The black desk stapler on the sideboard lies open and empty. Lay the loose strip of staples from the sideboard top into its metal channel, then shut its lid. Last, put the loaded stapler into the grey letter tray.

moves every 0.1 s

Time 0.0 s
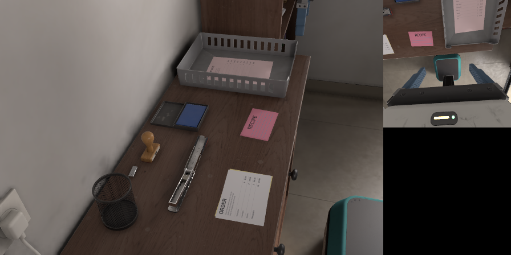C540 R565615487501600500531500595110e632500459

R500500500500500500497
R496501497500498500500
R490504493501496501489
R478508487502492502500
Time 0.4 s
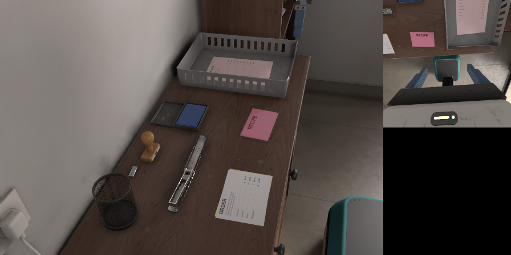C540 R562617485500600501527499596099e631500459

R466512481502488503491
R459515475502484504500
R456516473503483504491
R455516472503483504500
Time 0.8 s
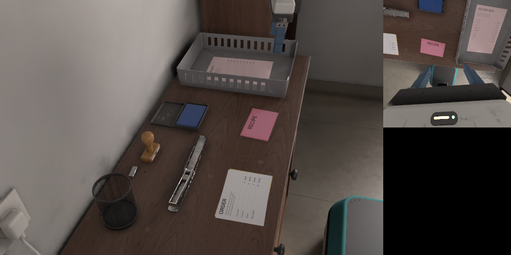C540 R546622477495600504508496600082e618504458

R454516472503482505492
R454516473502482505500
R455516472502482505491
R454516472503483505500
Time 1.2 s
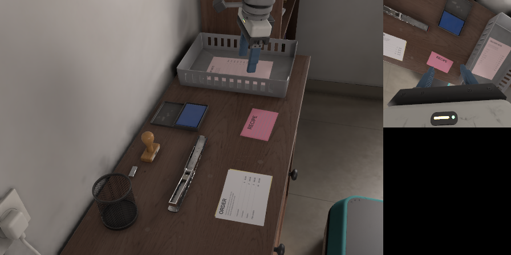C540 R524630464487599506479491597065e604510455

R454516472503483505491
R454516472503482505500
R454516472503482505491
R454516472503482504500
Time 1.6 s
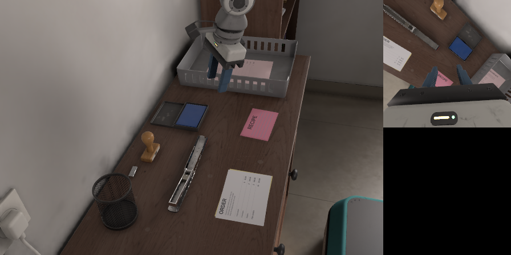C540 R504637453480598507456485588047e590519450

R454516472502482504492
R454516472502483505500
R455515472503483505491
R455515472503482505500
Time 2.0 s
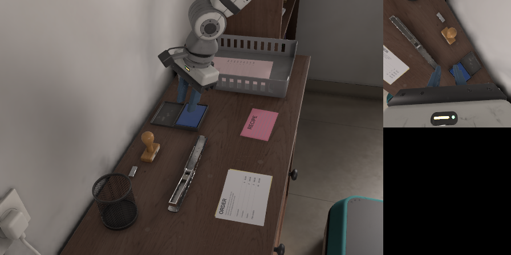C540 R487643443474596505438479576031e578532445

R454516472503482505491
R454516472502482505500
R454516472502482505491
R454515472503483505500
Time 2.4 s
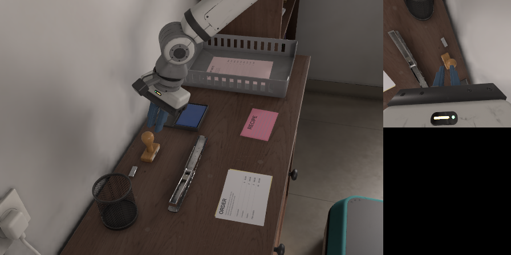C540 R465651430467594501421472554013e567548440

R455515472503483505495
R459516474503483505500
R464516478502483505500
R473519484502485504500
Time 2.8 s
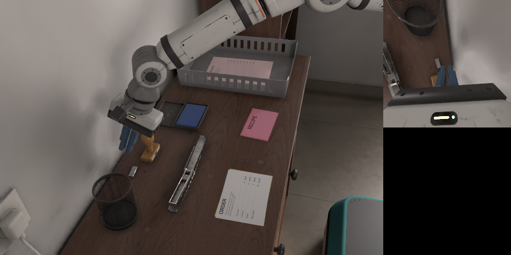C540 R448657420462592496412465532006e558569435

R484525490501488504500
R492524496501493503500
R497518499
R499510500500499501500
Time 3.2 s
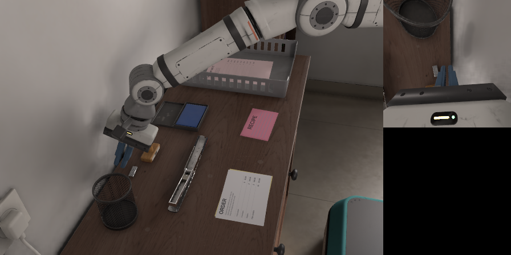C540 R445667418460591494410462523006e555581435

hold
R500500501
hold
hold
R500500501
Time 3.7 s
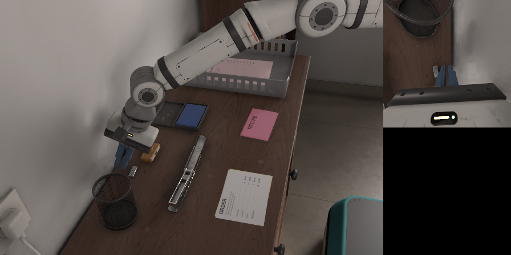C540 R445667419460591493410462523006e555581435

R500505503
R500511506
R500513506
R501511504
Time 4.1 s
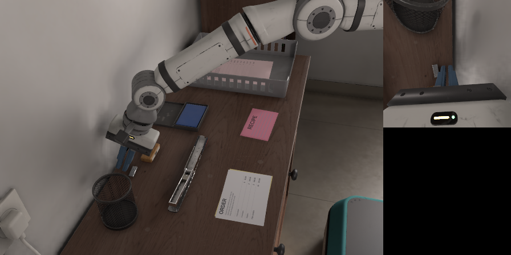C540 R445672421460591493410462523006e555583436

R504508501
R508506499
R512503498
R516501497
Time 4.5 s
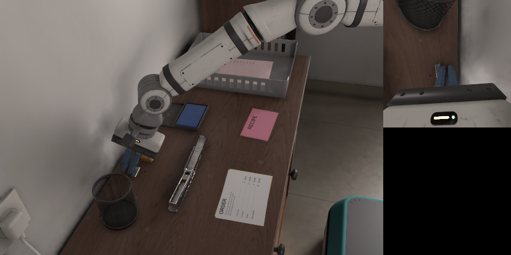C540 R449674420459591493411462523006e555580436

R518500497
R519501497
R518501497
R518501496
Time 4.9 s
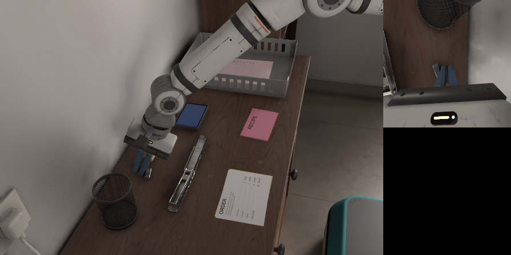C540 R456674419459591493411462523006e557571435

R518501496
R518500497
R514497498
R509493498500500499505
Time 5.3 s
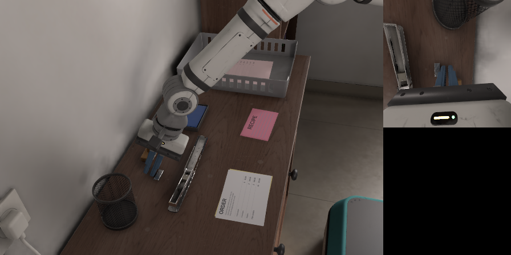C540 R463673417460591493410462523006e560565433

R504489499501500496500
R503489499502500492513
R504491499502500487500
R508494498503500483509
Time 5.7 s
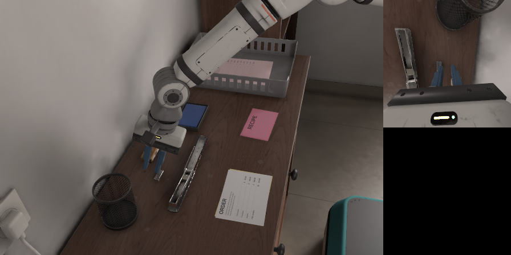C540 R464669417470595495407472522019e560565433

R509494498504499482500
R510494498504499482504
R509496498503499485500
R507499499502500489500
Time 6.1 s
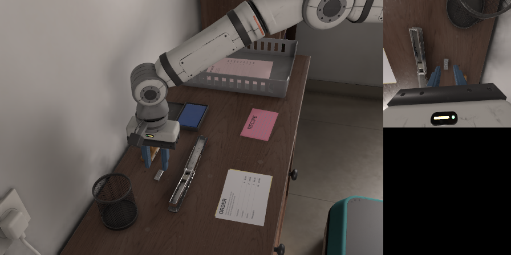C540 R468667416497600500402497521032e557576432

R504500500501500494500
hold
R500499500
hold
hold
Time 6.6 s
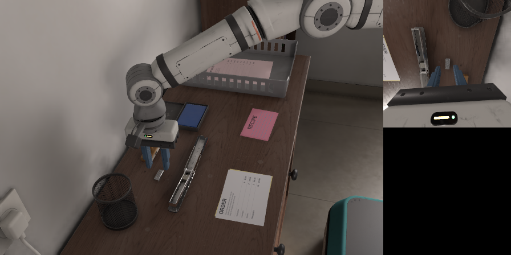C540 R469667416500600500402500521032e556580431

hold
R500503500499503500500
R499507499499507500495
R499510499499509500500
R499511499499509501493
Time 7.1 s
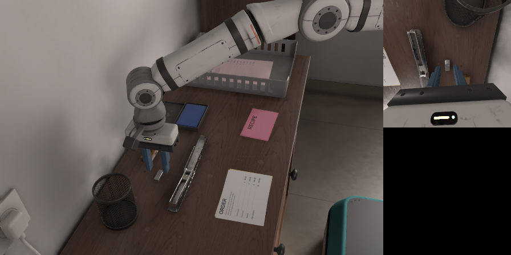C540 R469670416500600499404500529030e556582432

R499510500499506501500
R500510500
R500508500
R500505499
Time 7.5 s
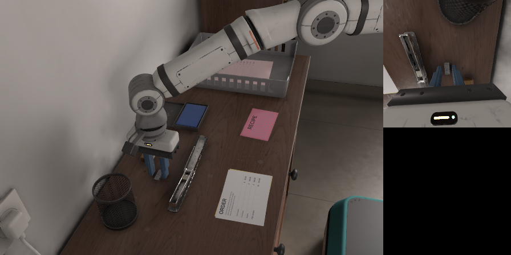C540 R468674416499600498406500534025e555584432

hold
R500500500
R500500500500500500485
hold
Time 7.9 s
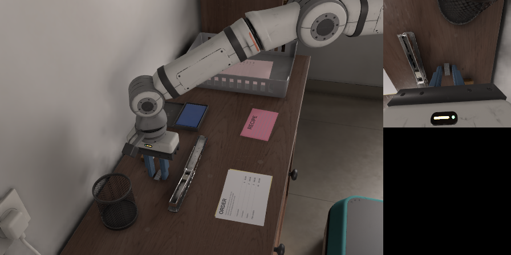C540 R468674415499600498406500534024e555585432

hold
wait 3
R500499500500500500497
R500499500500500500506
hold
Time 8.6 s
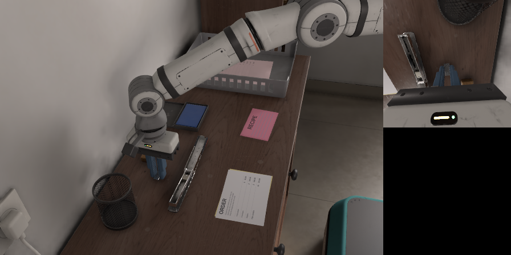C540 R468674415499600498406500534012e555585432

hold
R500492500
R502482499499500500500
R508468492497499501500
R516463483496499501500
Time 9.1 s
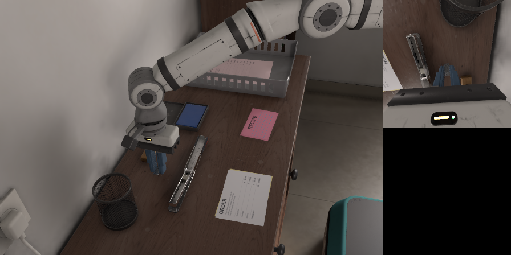C540 R469669415499600497406500534012e556577432

R526472472496498501500
R532490466496498501500
R526507471
R515515482498500500500
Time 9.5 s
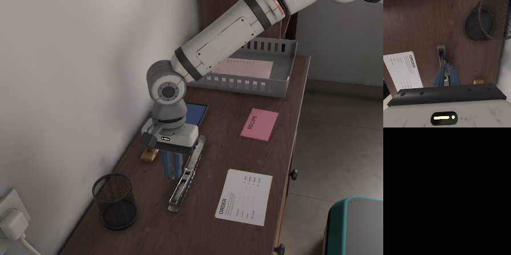C540 R480661402497600491405499531012e562561427

R506515492
R501510498
hold
R500501500
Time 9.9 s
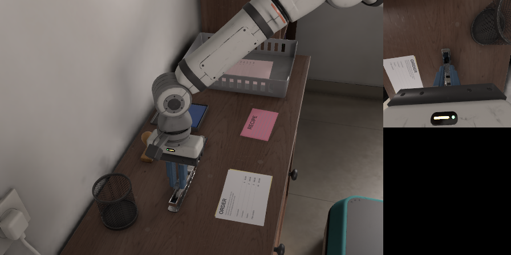C540 R481666399497599490405500531012e562563425

hold
hold
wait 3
R500502500500499500500
R500504500
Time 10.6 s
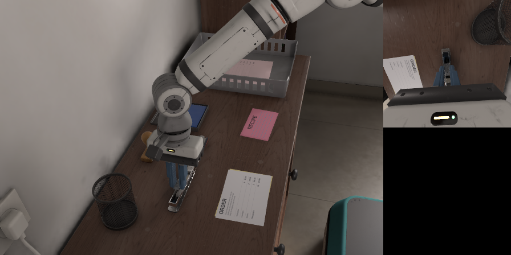C540 R481667399497599490405500530012e562563425

R500505500
R500504499
R501503499
R501503500
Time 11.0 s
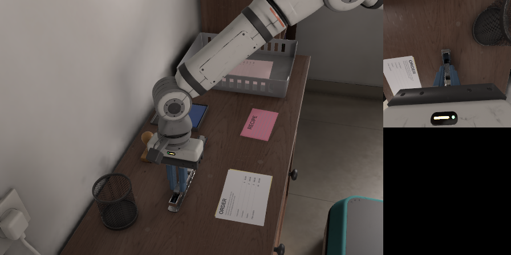C540 R481668399497599490405500530012e562564425

R500503500
R500504500
hold
hold
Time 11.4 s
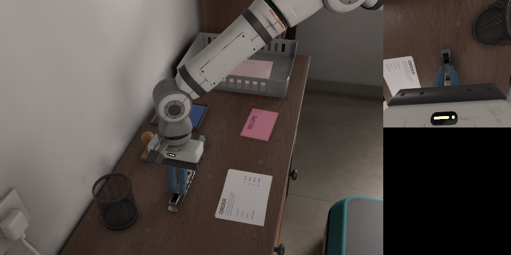C540 R481669399497599490405500530012e561565425

hold
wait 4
R501499500
R501497500
hold
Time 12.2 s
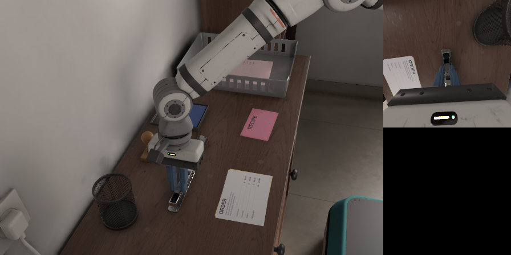C540 R482669399497599490405500530012e562565425

R500500500
R500502500
R500503500
hold
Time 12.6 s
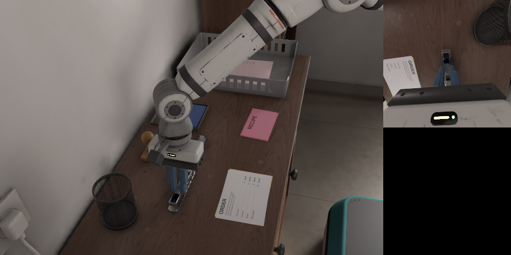C540 R482670399497599490405500530012e561565425

hold
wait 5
R501500500500501500510
hold
hold
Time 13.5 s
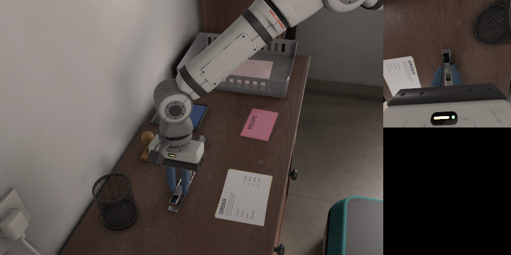C540 R482670399497599490405500531020e561565425

hold
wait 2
R500492500498500501500
R501484503496500502505
R504476514491500503500
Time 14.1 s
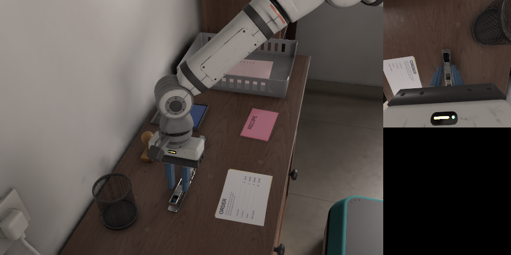C540 R482667399495599487405500531022e562561426

R507475527487500503508
R510483539486500504500
R513495545487500504503
R514501548488500504500
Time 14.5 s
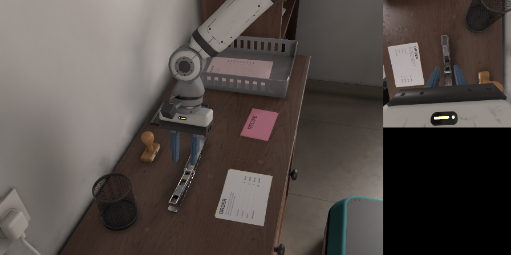C540 R486660411490595471405500531033e566548440

R513501549488500504503
R513501549487500503500
R513501548487499503504
R513502545487499504500
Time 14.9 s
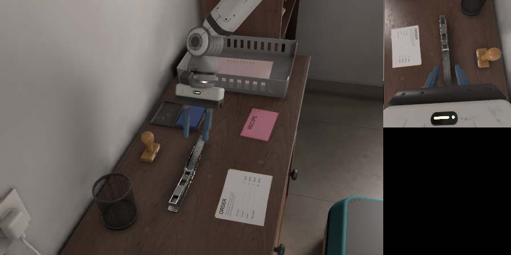C540 R492660432485588454405500531040e568545457

R512504540488500504500
R507508523490500503500
R501511506493500502500
R499508498496500501500
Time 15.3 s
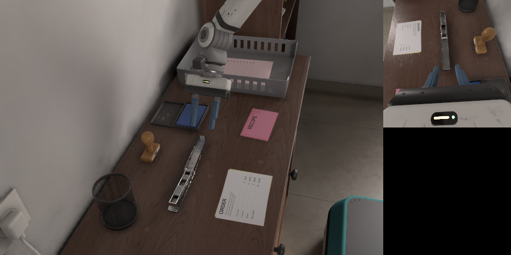C540 R496663445480577440405500531040e567548467

hold
hold
hold
R500500499
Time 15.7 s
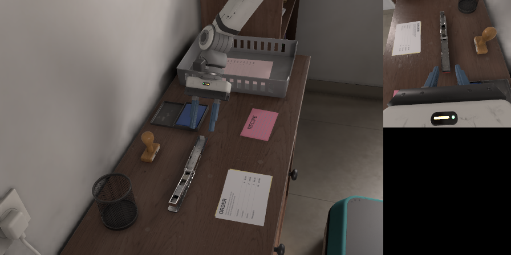C540 R496664444480576439405500531040e567549468

hold
R501500499500500500497
R500505496500500500496
R499509492
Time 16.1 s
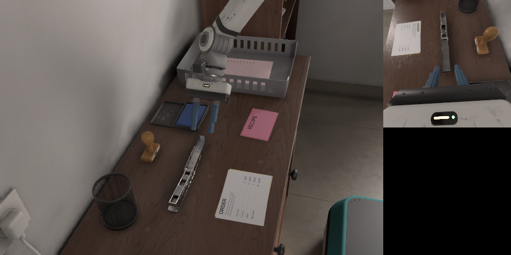C540 R496665444480576439405500531036e567549467

R499512490500500500497
R499513490
R499511492500500500497
R499508493
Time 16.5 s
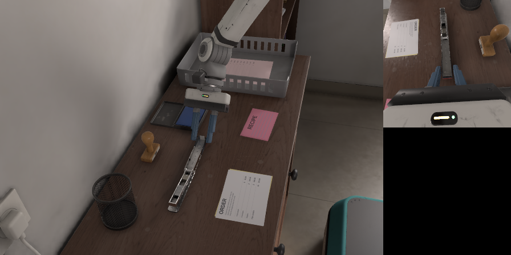C540 R495670440480576439405500531030e564553465

R499504496
hold
hold
R501500500500500500497
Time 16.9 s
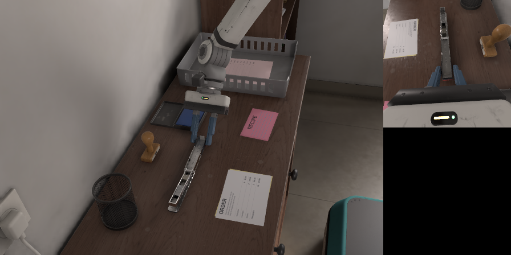C540 R495671439480576439405500531030e564554465

R501500500500500500496
hold
R500499500500500500497
hold
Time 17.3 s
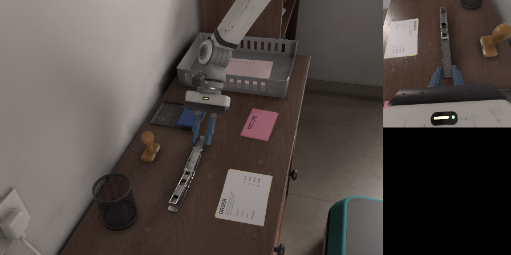C540 R495671439480576439405500531025e564554465

hold
hold
R500500500
R500500500500500500496
R500500500500500500509
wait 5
R500495500505500499500
R500491499510500497500
R500487497515500496509
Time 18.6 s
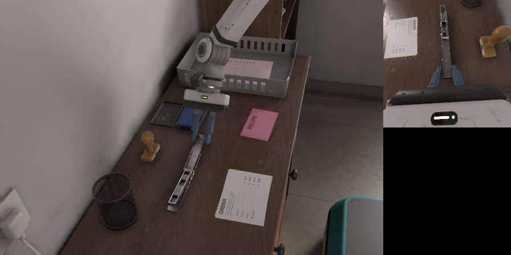C540 R495670439481579442405500531025e565551462

R499484497517500495500
R499483496519500494500
R498483495519500494500
R498484493519500494500
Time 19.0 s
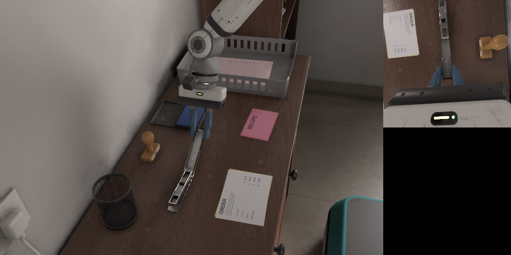C540 R494663437489594467405500531025e568544453

R498485492519500494500
R497485491519500495500
R497486490519500495500
R497487490520500494500
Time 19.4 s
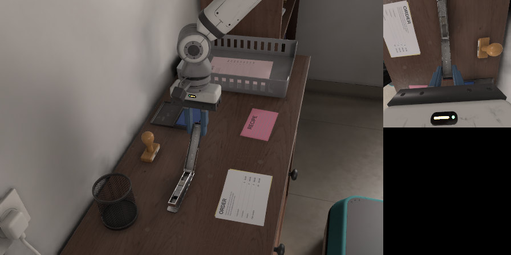C540 R493657434498600494405500531025e569543443

R497489489520500494500
R496490488519500494500
R497491487519500494500
R496492485519500494500
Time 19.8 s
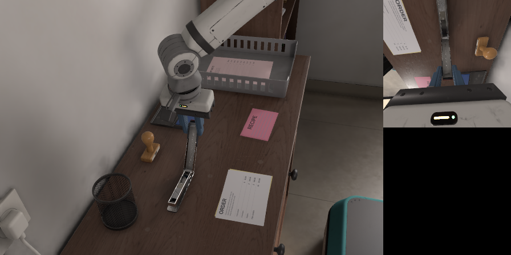C540 R491652430506598519405500531025e567550432

R496493484519499494500
R495495480518499494500
R493497476516500495500
R491502467505500499500
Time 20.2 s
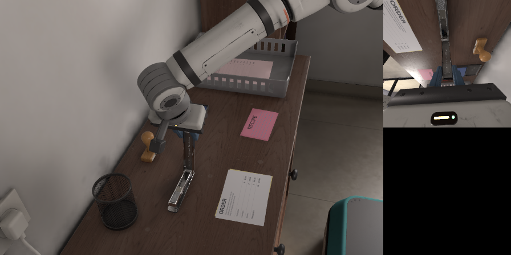C540 R488648421515587547405500531025e563566420

R490508460493500502500
R490512461485500504500
R491517466481500505500
R491521471480500505509
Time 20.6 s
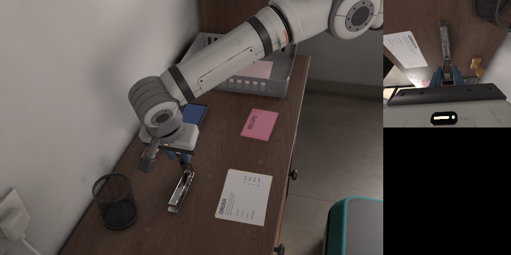C540 R483653405510594533405499531025e562573416

R492522474480500505500
R492526474480500506500
R493529475481500505500
R495526481487500504500
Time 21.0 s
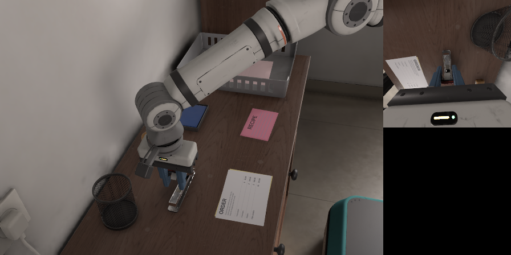C540 R480663394502600508405500531025e561573418

R497522487492500502500
R498519492
R498516496498500501510
R499510498
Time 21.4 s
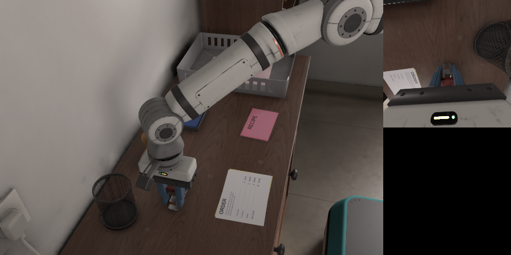C540 R478671390500600501405500531025e560578418

hold
hold
hold
hold
R503500508
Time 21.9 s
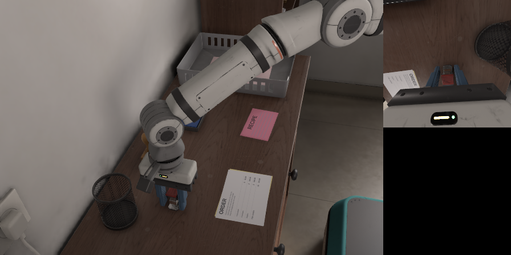C540 R478672390500600500405500531035e560578418

R505501516
R507502525500501500500
R507503528500502500500
R506504521
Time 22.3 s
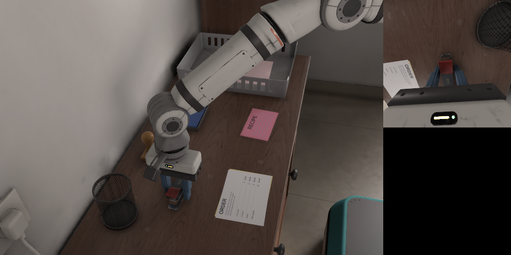C540 R481673399499600500405500532035e560571422

R503505512
hold
R501501501
R501499500500500500482
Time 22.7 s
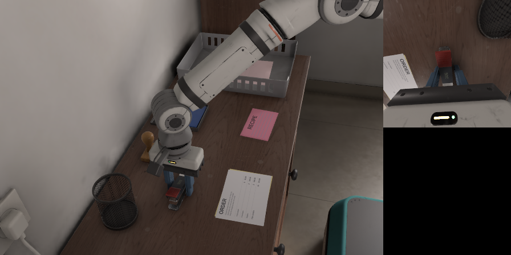C540 R482674402500600500406500533035e560570424

hold
hold
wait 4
R500500500500500500490
hold
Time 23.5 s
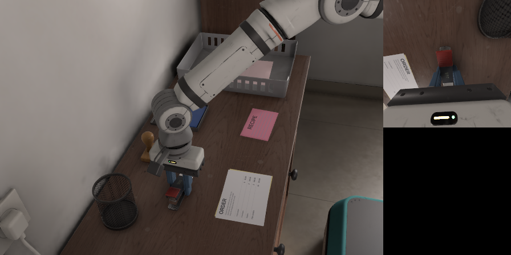C540 R482674402500600500406500533025e560570424

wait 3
R500491500
R500481500
R502465502
R505455507
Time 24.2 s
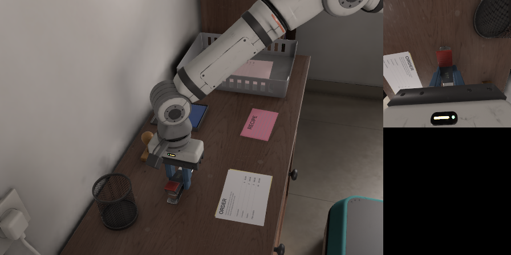C540 R483667403500600500406500533025e562564424

R511453519500499500500
R519462531
R525477541
R528489546
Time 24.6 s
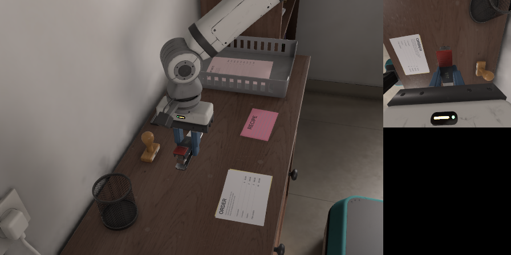C540 R488652412499600500405499532025e569546431

R530497549501499499500
R530499549
R530499548
R529499548
